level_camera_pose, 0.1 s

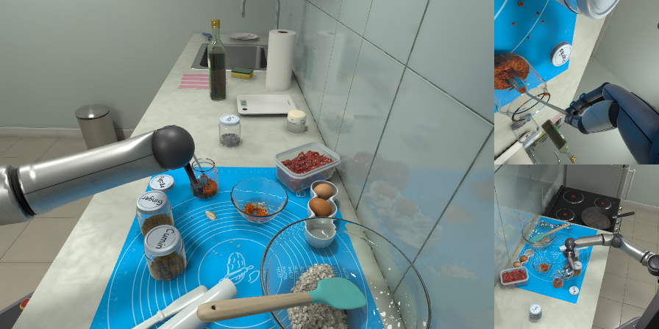R -126 352 557, 40 36 84, -90 30 31, 0, tips 12 35 104, 19 44 105, 6 44 104, -8 36 47. Camera 472, 2 59 81, 100 -3 0
R468588389540536584410530531000t500500500i500500500m500500500r500500500

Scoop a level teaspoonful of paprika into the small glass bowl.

R468589389544537582413541529000t503518492i498490496m498491495
